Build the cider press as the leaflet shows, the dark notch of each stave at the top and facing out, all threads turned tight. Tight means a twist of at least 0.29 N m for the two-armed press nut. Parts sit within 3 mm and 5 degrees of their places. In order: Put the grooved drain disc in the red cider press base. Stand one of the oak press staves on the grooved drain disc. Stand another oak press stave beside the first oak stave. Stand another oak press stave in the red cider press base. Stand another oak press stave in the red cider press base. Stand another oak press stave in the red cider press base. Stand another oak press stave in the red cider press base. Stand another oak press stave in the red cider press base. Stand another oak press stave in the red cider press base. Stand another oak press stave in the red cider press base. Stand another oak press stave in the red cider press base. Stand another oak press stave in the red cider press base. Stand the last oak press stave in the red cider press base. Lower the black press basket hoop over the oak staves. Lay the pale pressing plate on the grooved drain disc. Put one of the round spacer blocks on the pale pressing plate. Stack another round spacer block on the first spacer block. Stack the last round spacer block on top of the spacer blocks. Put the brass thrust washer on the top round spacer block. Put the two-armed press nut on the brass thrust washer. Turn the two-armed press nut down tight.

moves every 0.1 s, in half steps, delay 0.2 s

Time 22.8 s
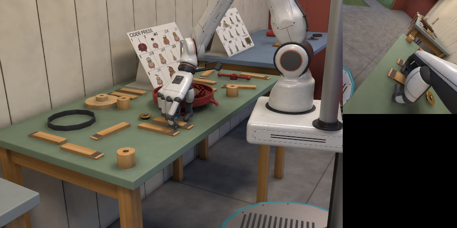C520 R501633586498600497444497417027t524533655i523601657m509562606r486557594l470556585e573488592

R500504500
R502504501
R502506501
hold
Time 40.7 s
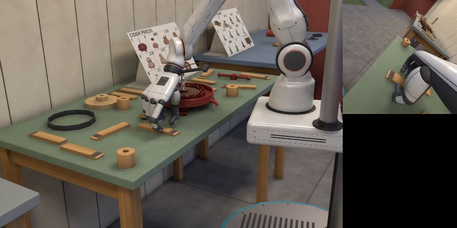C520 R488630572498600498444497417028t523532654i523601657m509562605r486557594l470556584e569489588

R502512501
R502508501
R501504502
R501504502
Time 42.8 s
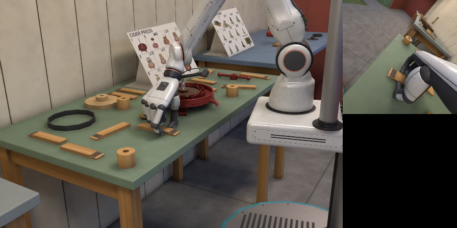C520 R488634573498600498444497418015t524541654i525592656m509561595r486557585l470558576e565490589

R502450501
R502446501
R500458500m500502499r499502498l500501499
R500480500
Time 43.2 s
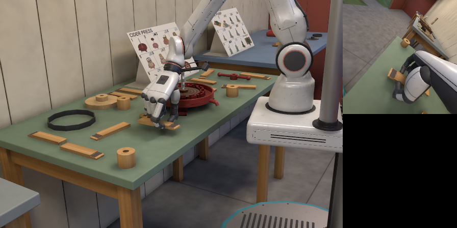C520 R488627572498600498444497417015t524541654i525592656m509562590r486558581l469559573e570488588

hold
hold
B499500500
B491502500
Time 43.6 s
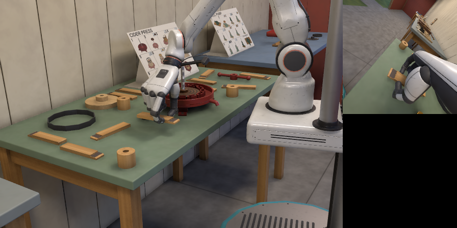C520 R488623572498600498444497417016t524541654i525592656m509564589r486560580l469560573e574487587

B476506500
B462509500
B458509500
B462508500
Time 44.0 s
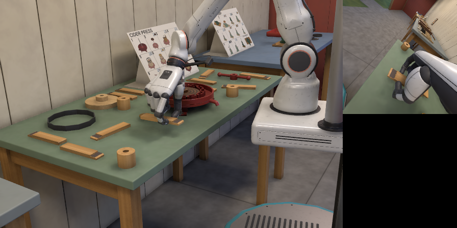C520 R491623570499600497444497417016t524541654i525592656m509564589r486560580l469560573e578487584

B474506500
hold
hold
hold
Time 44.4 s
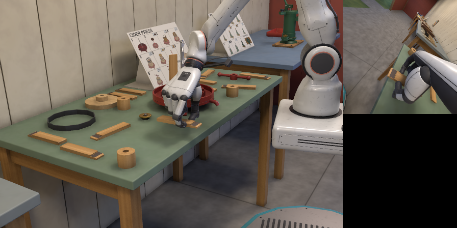C520 R507623561498600498444497417016t524541654i525592656m509564589r486560580l469560573e592487576

hold
hold
R501478502
R497458510500502500500
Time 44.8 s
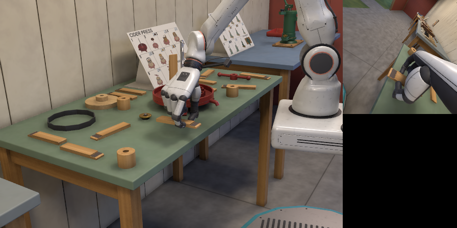C520 R506623561498600498444497417016t524541654i525592656m509564589r486560580l469560573e592487576

R494434529502508501500
R492422550504514501500
R489416568506520500500
R487420580506524500500
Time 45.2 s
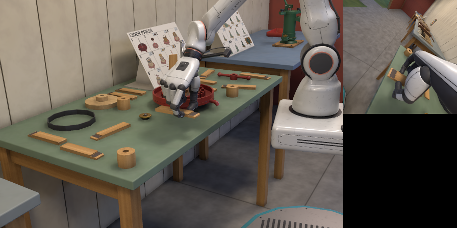C520 R505613566498600499440498420016t524541654i525592656m509564589r486560580l469560573e598485575

R488422590508526500500
R490424593510528501500
R490428591510528501500
R492430591510528501500
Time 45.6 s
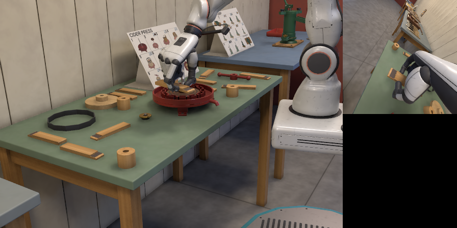C520 R503595583497600504427500432016t524541654i525592656m509564589r486560580l469560573e608484573

R495428596512528501500
R497428597512530503500
R497428597512532503500
R499432598512532503500
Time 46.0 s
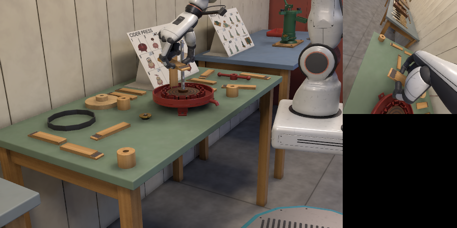C520 R501582601497599510416503446016t524541654i525592656m509564589r486560580l469560573e614483571

R503436599509536505500
R508438602505542506500
R516448604498546506500
R520456610492552506500
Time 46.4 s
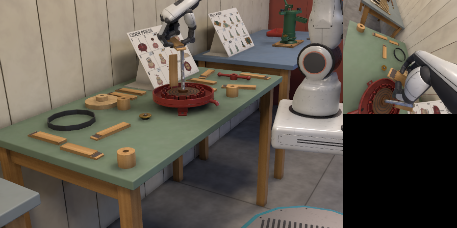C520 R502566625498599516404502473016t524541654i525592656m509564589r486560580l469560573e616483570

R525476601488552505500
R524494584488546505500
R517516555493532504500t503515494r500501499
R511530528497518503500
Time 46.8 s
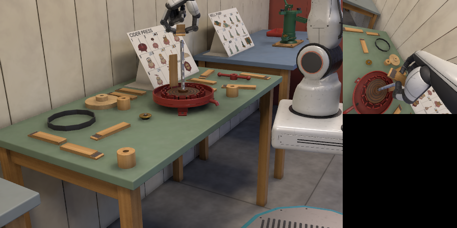C520 R506559646499600508401498510016t524541654i525592656m509564589r486560580l469560573e614483571

R505524510
hold
hold
hold
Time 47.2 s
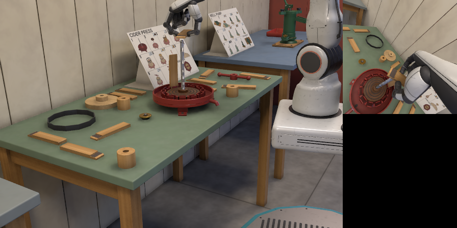C520 R508563652497600505402496522016t526540654i525592656m509564589r486561579l469560572e613483573

hold
R499508498t501513495i501487495
R497518497t501512496i501489496
R498520499t501511496i501490496
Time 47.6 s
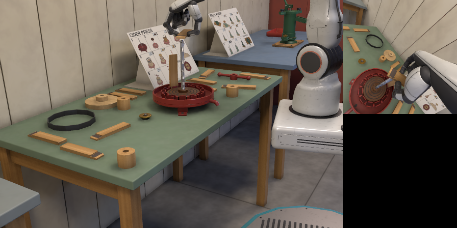C520 R508563652498600506402496522016t526540654i525592656m509564589r486561579l469560572e613483573

R499516502500500500500t501510496i502491496
R502510501i501491497
Rt501509497i501492497
hold
